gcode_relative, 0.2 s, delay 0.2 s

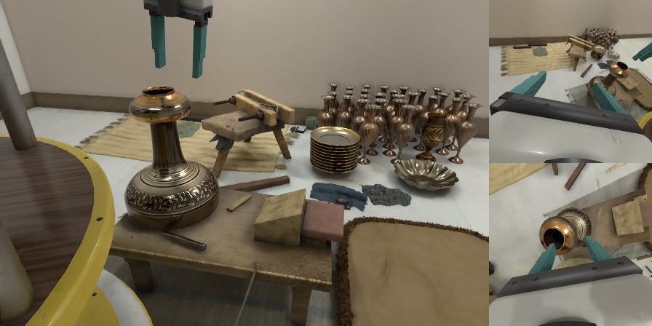R 393 -380 506, 21 10 -97, -51 -84 -20, 70. L 528 81 586, 48 -71 -52, -84 -54 -3, 110. Camera -264 -359 625, 86 -20 -47, -23 -97 -2

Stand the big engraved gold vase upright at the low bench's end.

T1 G91 G1 X-0.9 Y-0.4 Z0.0
